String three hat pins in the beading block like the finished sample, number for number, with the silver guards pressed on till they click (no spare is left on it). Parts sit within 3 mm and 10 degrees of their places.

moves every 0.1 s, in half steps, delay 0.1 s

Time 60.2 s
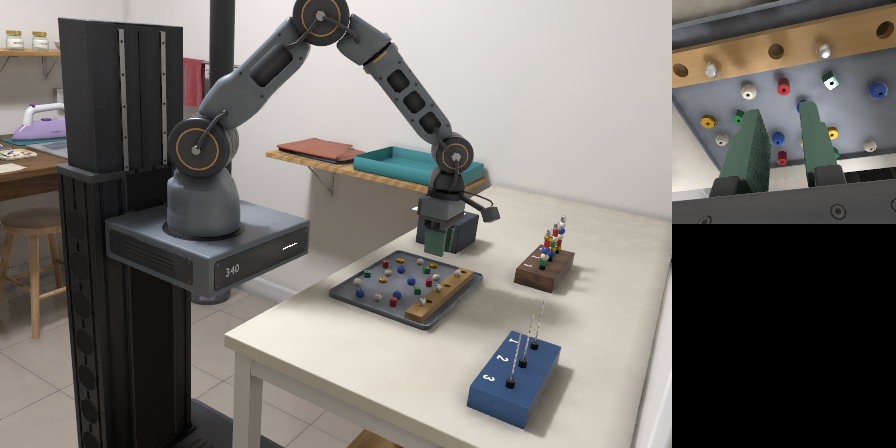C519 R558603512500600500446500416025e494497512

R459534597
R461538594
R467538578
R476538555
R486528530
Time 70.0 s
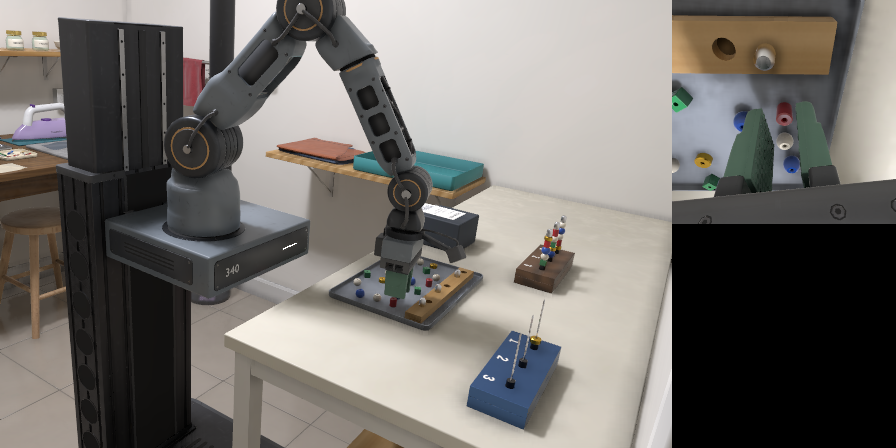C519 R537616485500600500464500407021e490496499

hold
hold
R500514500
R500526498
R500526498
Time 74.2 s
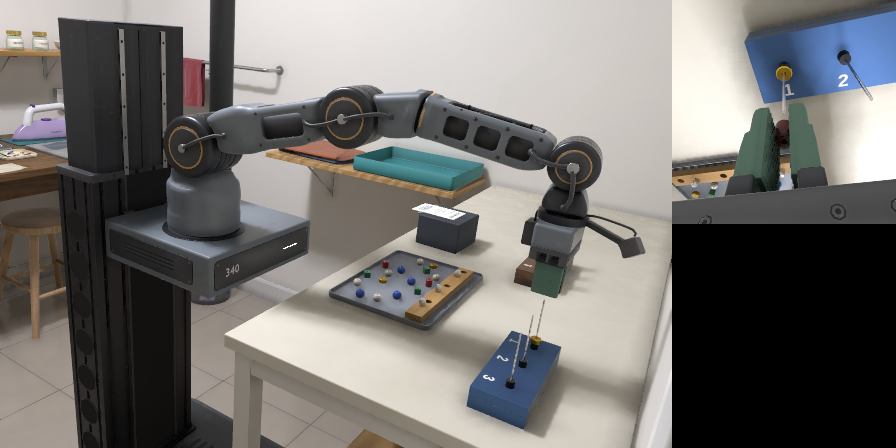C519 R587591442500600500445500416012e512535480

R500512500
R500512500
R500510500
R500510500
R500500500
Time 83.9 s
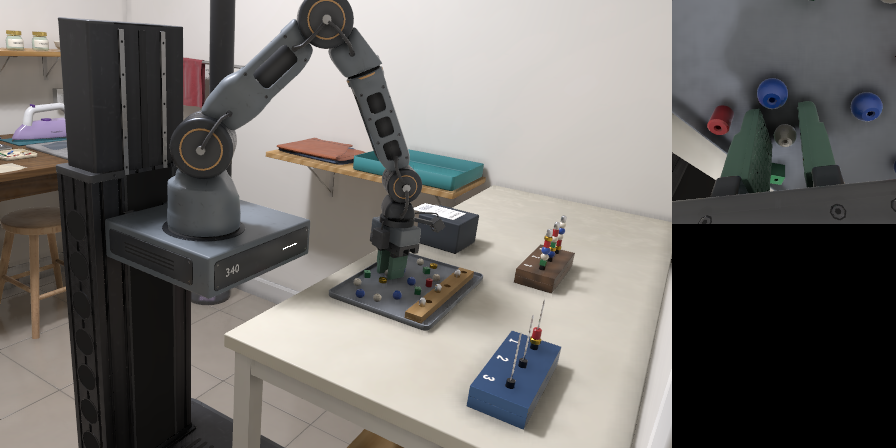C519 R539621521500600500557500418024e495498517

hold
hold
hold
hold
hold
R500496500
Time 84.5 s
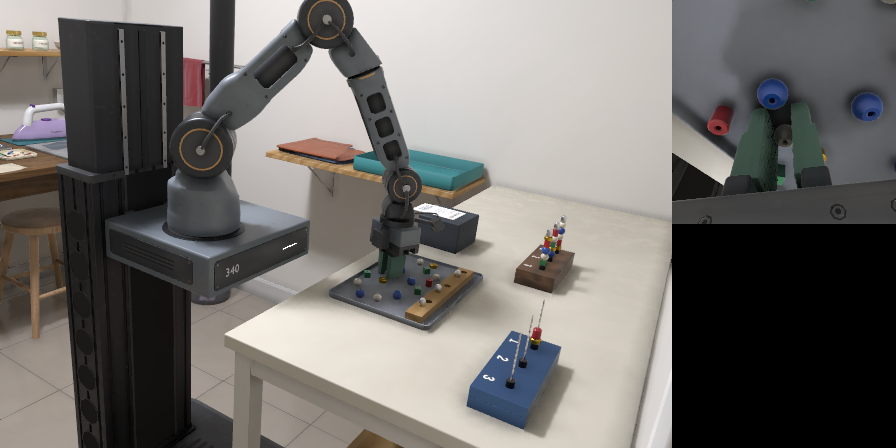C519 R539621521500600500557500418014e495498517

R500480500500500500495
R503464496
R511456481500508500500
R523460463500516500500
R536462440500526500500
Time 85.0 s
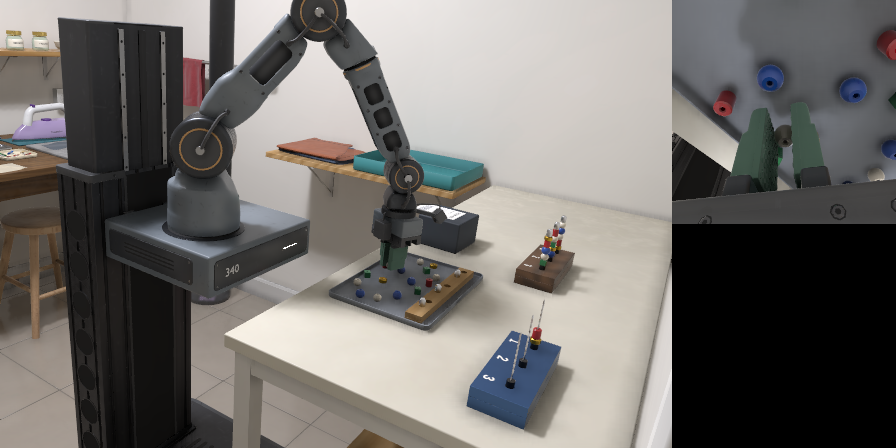C519 R540615519500600500555500417014e492495516

R546460426500532500500
R554460416500536500500
R554464416500536500500
R554468414500538500500
R552470414500536500500
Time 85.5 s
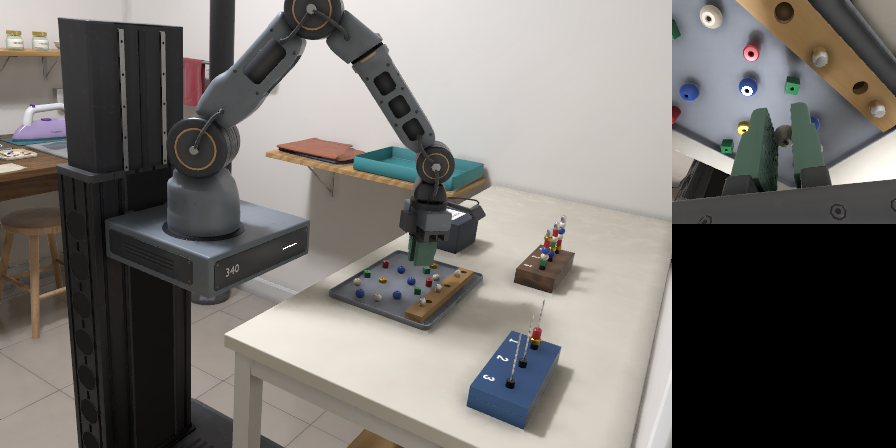C519 R552605500500600500530500405014e492495507

R554470414498536500500
R554470416498536500500
R554470416498538500500
R552472416500538500500
R554474416500536500500
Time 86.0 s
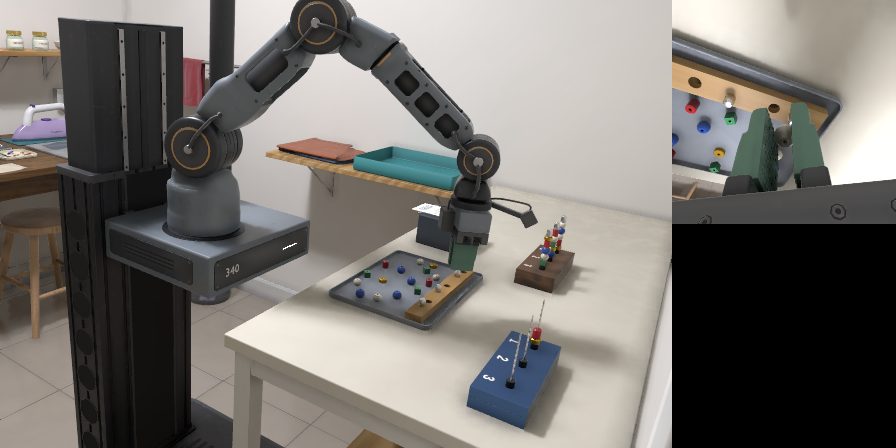C519 R565597478500600500497500400014e497501498

R554476416500536500500
R554476414498536500500
R554478414498536500500
R551482418500536500500
R551486422500534498500
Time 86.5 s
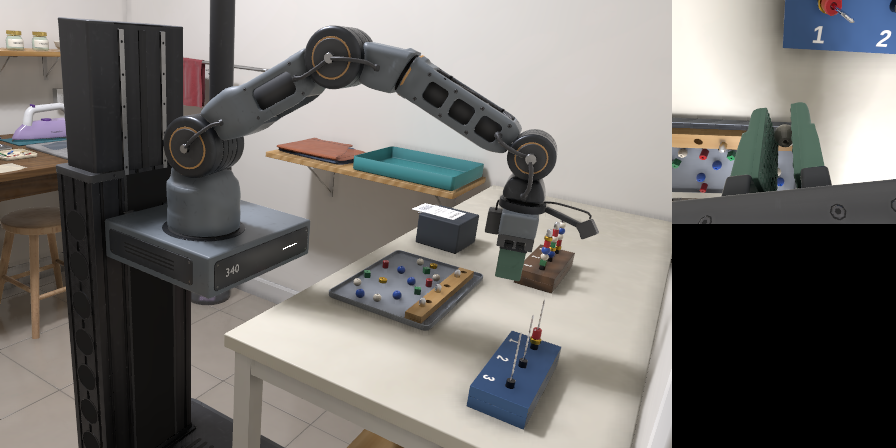C519 R579591456499600500465500406014e505515487

R543494437498528498500
R530502454498520498500
R515504476
hold
R502498500500500500500
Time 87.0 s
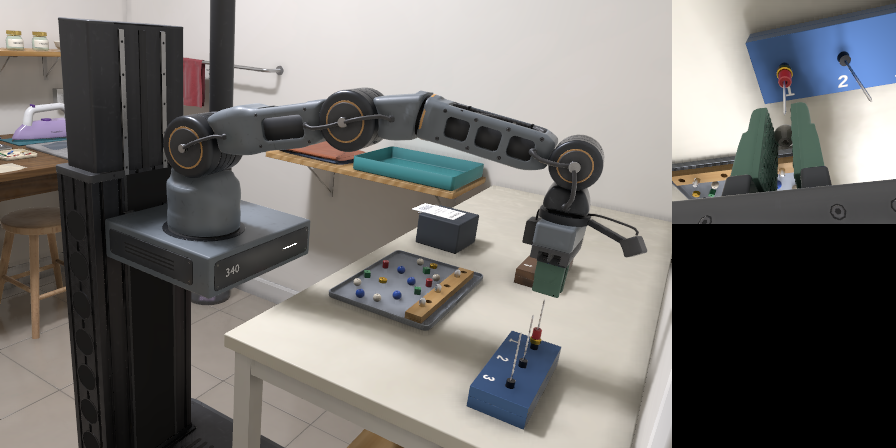C519 R588590442500600500445500416014e512536479

hold
hold
hold
R500504500
R500508500
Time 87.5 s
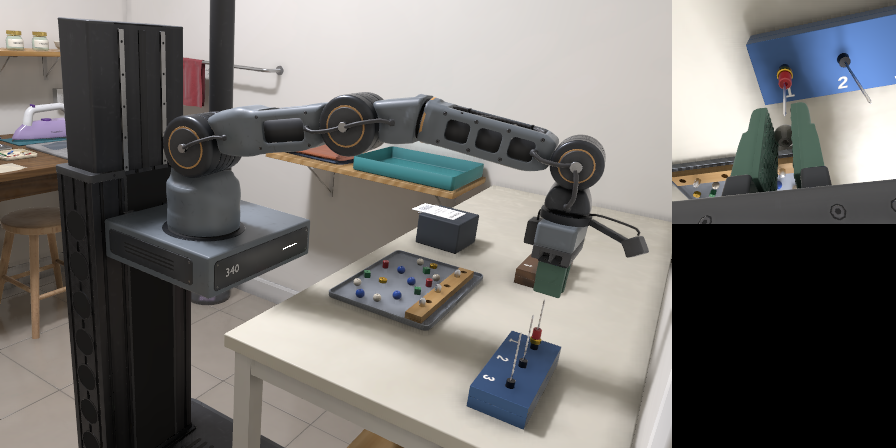C519 R588590442500600500445500416014e512537479

R498512502
R498512502
R500512500
R500512500
R500512500
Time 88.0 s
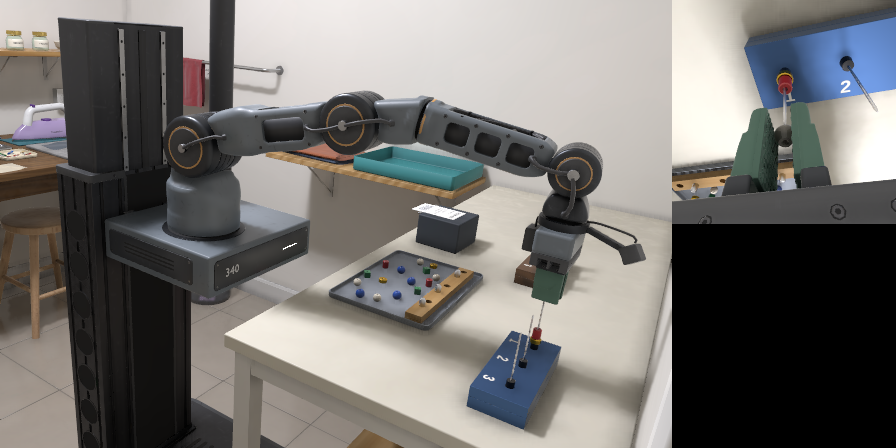C519 R588593442500600500445500416014e512537479

R500510500
R500500500
hold
hold
hold
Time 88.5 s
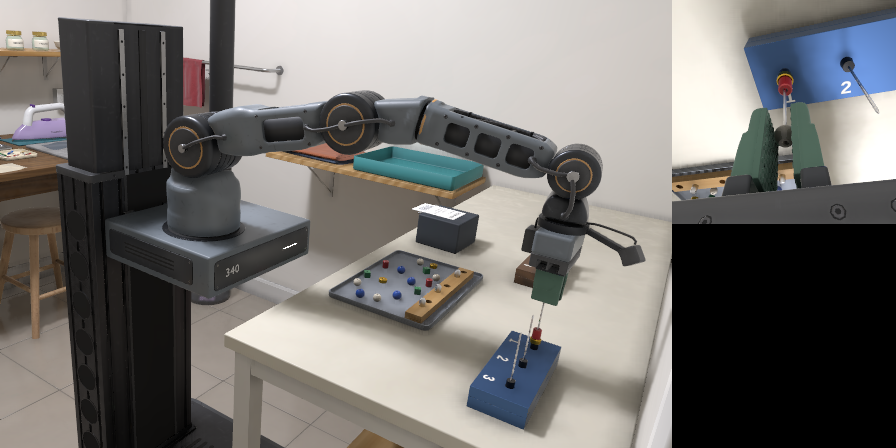C519 R588593442500600500445500416014e512537479

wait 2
R500486500
R500474500
R500478500
R500492500
hold
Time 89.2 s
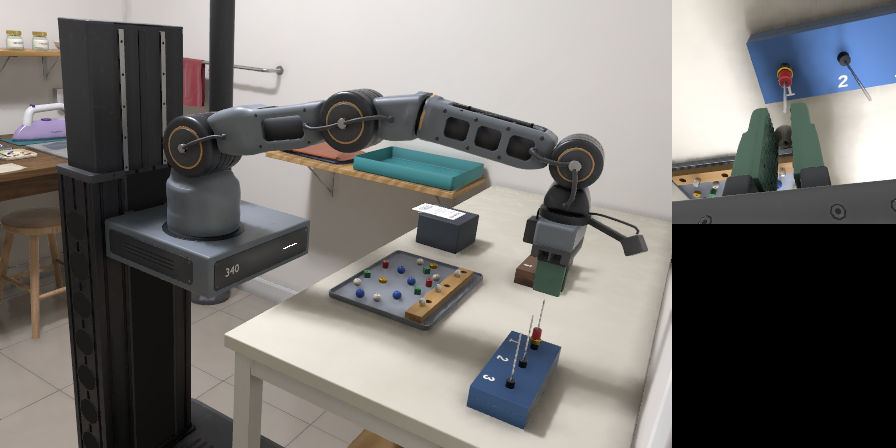C519 R588590442500600500445500416014e512536479

hold
R500502500
R500506500
R500510500
R500510500
R500512500
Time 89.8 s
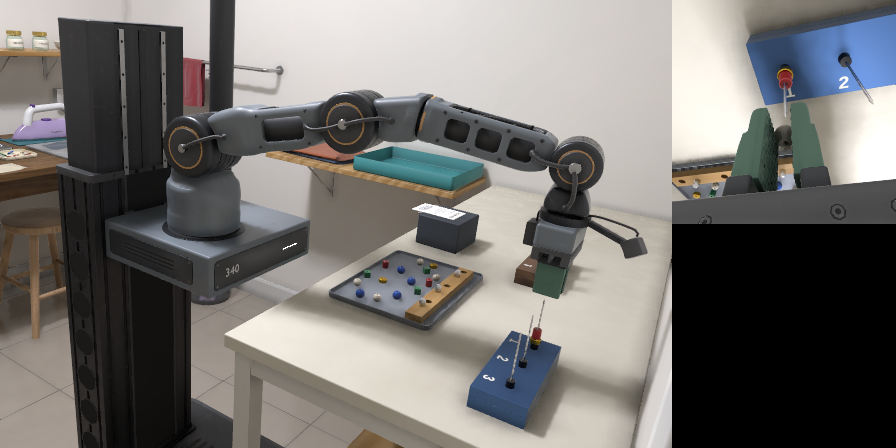C519 R588591442500600500445500416014e512537479

R500512500
R500512500
R500512500
R500510500
R500500500
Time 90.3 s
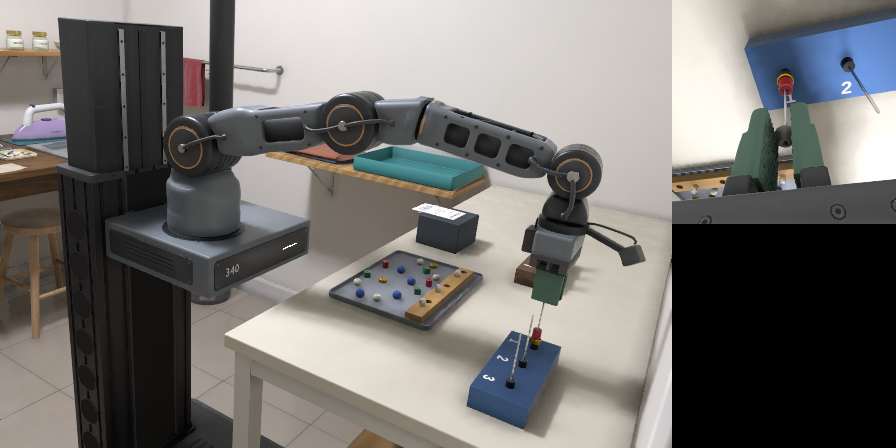C519 R588593442500600500445500416014e512537479

hold
hold
hold
hold
hold
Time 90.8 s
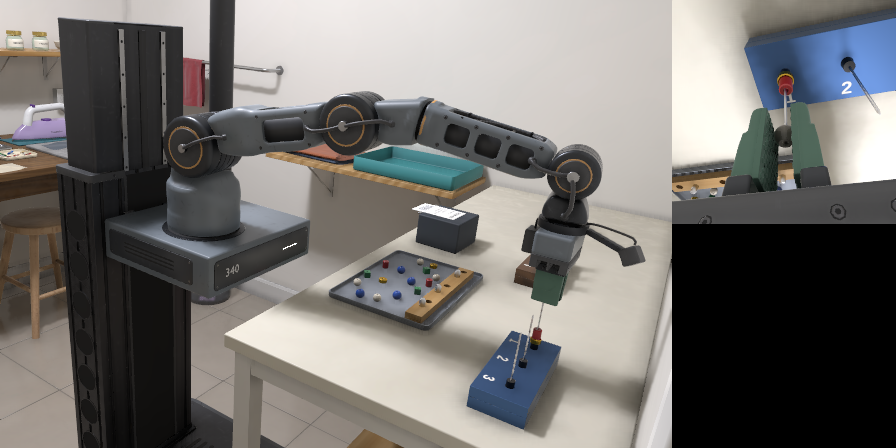C519 R588594442500600500445500416014e512537479

R500484500
R500474500
R500478500
hold
hold
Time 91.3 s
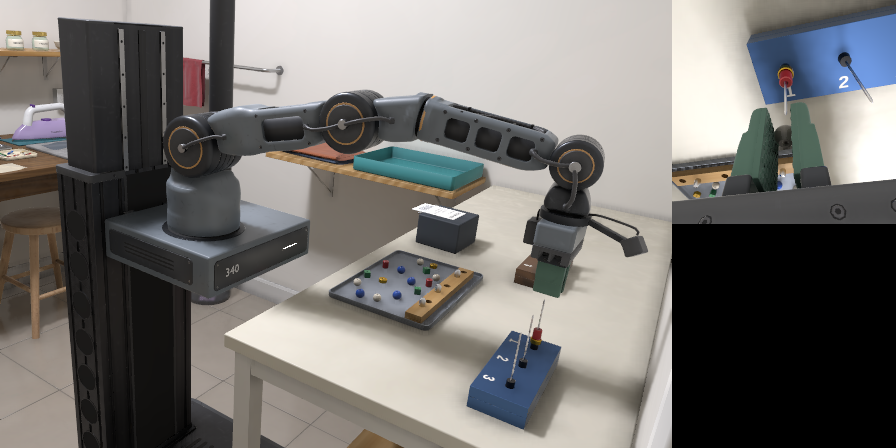C519 R588590442500600500445500416014e512537479

hold
hold
R500504498
R500508498
R500512498
R500512500
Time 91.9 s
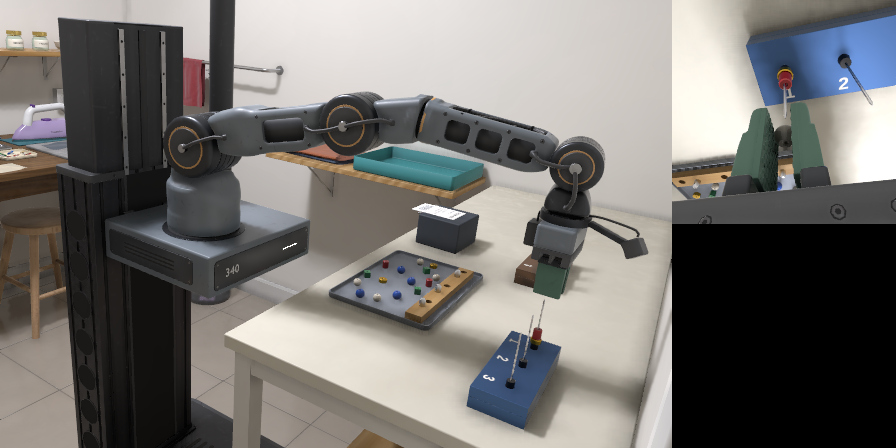C519 R588591442500600500445500416014e512537479

R500512500
R500512500
R500512500
R500510500
R500506500
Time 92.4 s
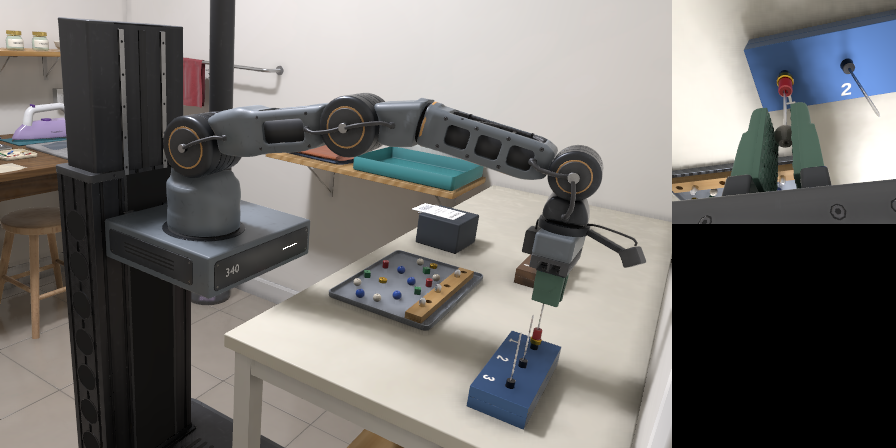C519 R588594442500600500445500416014e512538479

hold
hold
R500504500
R500522500
R500542500
R500552500
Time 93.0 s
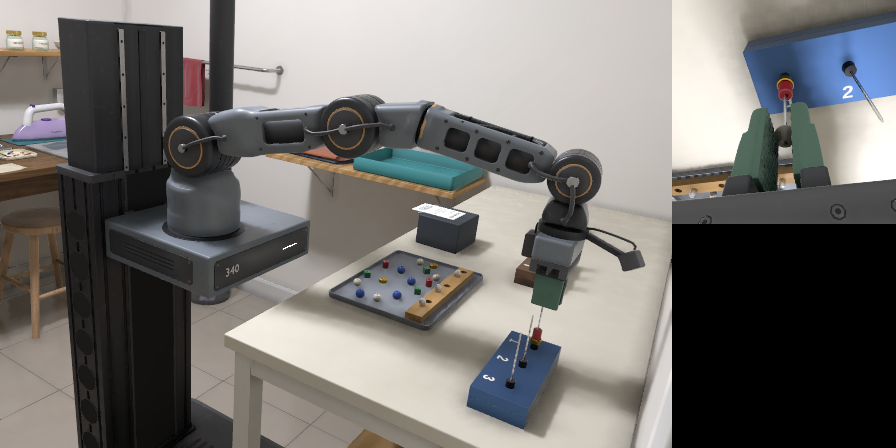C519 R588596442500600500445500416014e512539479

R500546500500500500512
R500530500
hold
hold
hold
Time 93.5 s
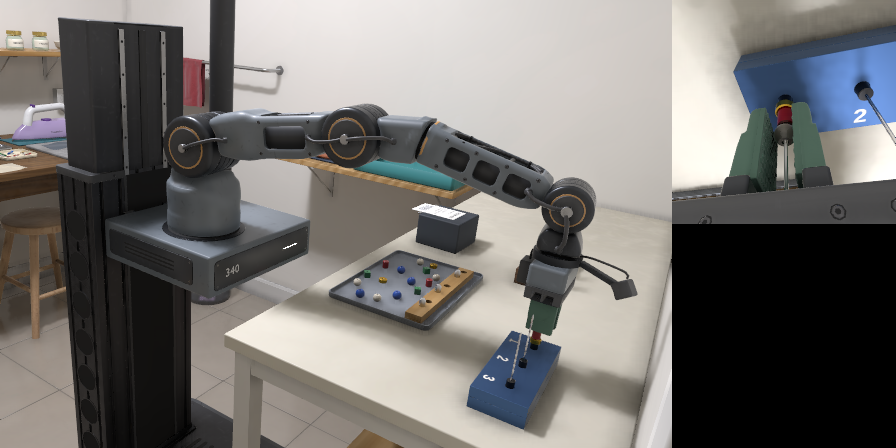C519 R588606442500600500445500416020e513542479

hold
R500496500
R500476500
R500454500
R500438500
R498436502
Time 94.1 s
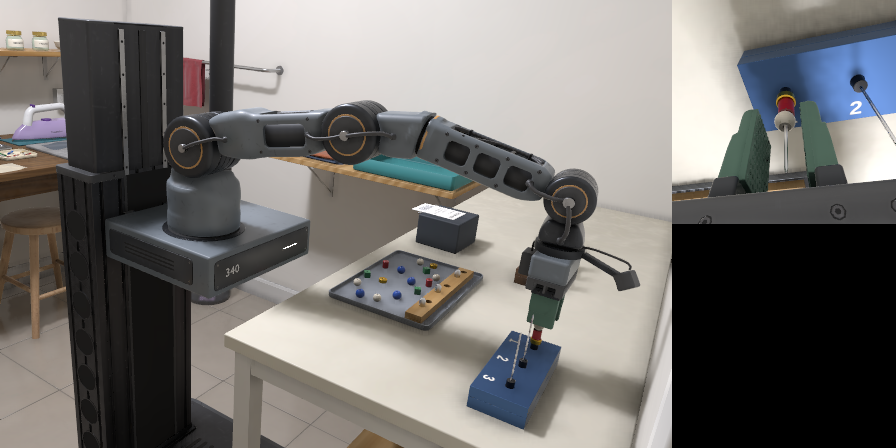C519 R588601442500600500445500416026e513540479

R486450514500502500500
R470472530
R453494550500504500500
R441508561500504500500
R434520570500506500500
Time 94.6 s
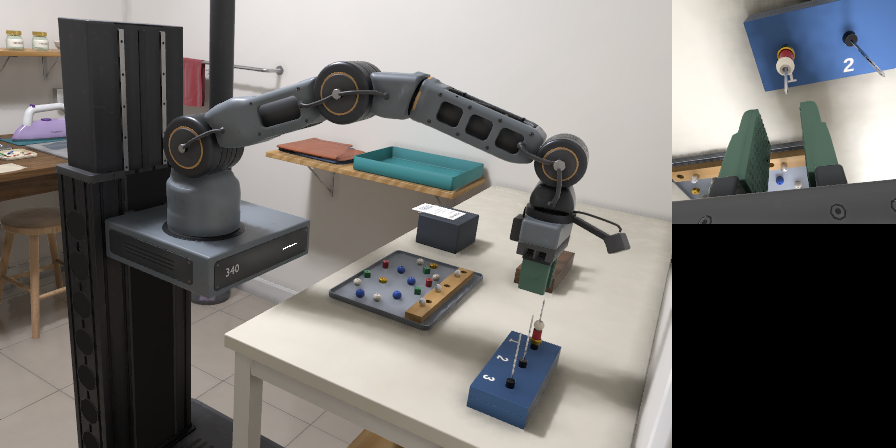C519 R583591447500600500444500417026e508523483

R430526573500506500500
R427534575500506502500
R427536575500506502500
R427538575502506502500
R430538573502506502500
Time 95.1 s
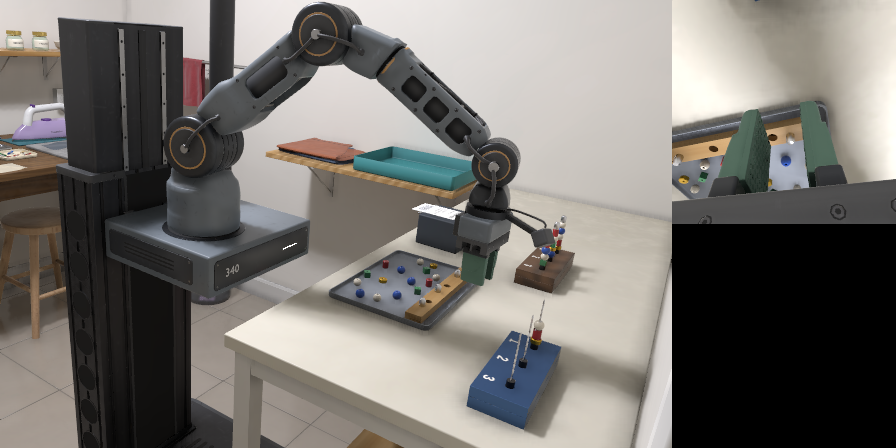C519 R565598466501600499440500420026e497503493

R432540574502506502500
R432542572500506500500
R434544568500504500500
R437546564500504500500
R451544552
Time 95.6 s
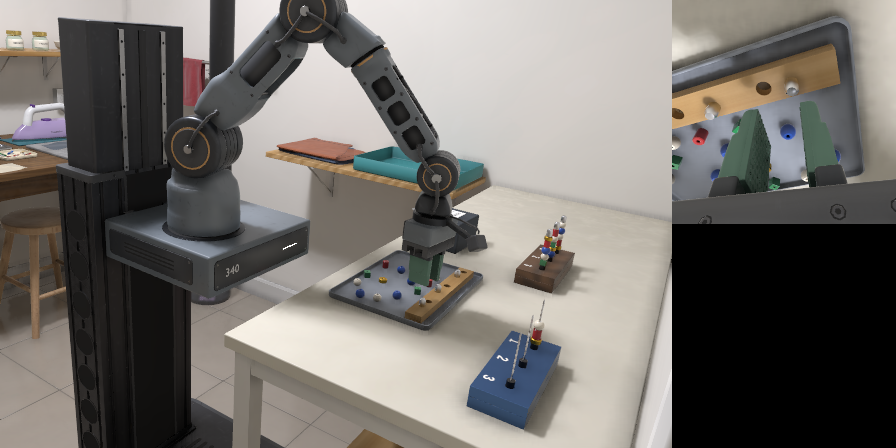C519 R547608485500600500436500423026e491496500

R467538536502504500500
R483524518502502502500
hold
hold
R500500500
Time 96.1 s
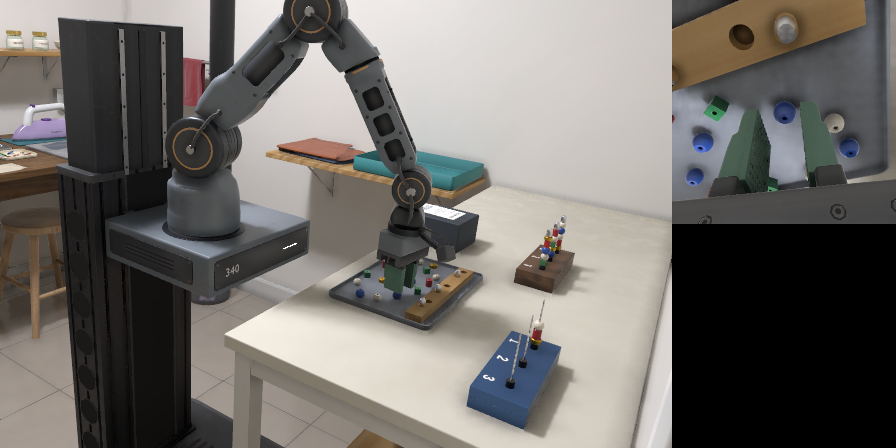C519 R540616494500600500434500425026e492496503

hold
R500510500
R500524500
R500526500
R498520500
R500510500
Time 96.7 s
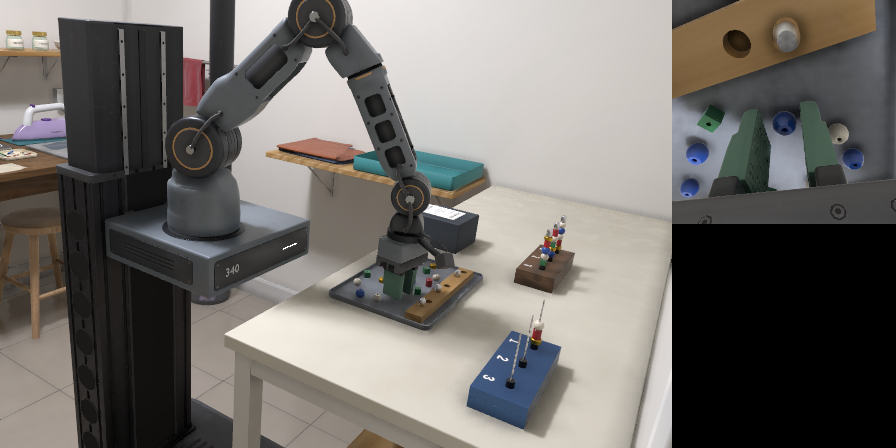C519 R540620494499600500434500425026e495498503

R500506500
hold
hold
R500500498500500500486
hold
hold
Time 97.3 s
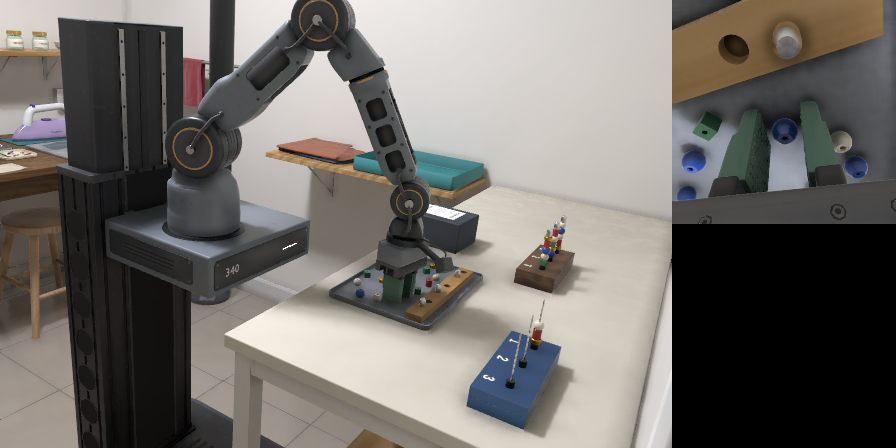C519 R540621494500600500434500425026e496499502

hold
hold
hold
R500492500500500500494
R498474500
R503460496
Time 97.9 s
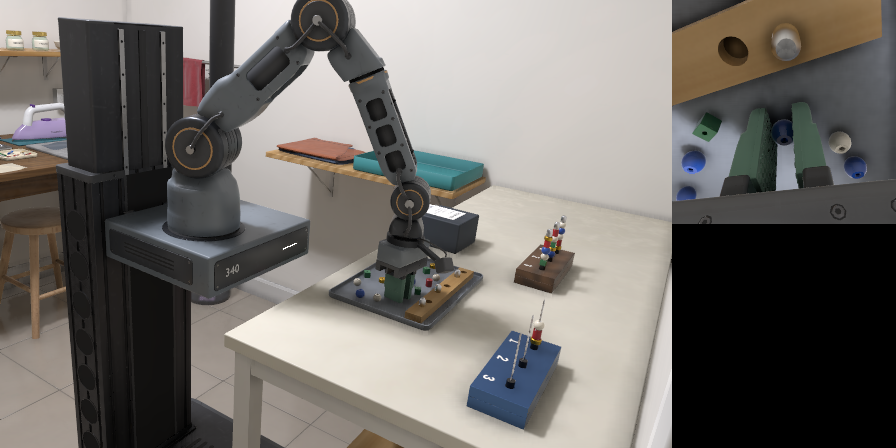C519 R540621493500600500434500425016e495499502

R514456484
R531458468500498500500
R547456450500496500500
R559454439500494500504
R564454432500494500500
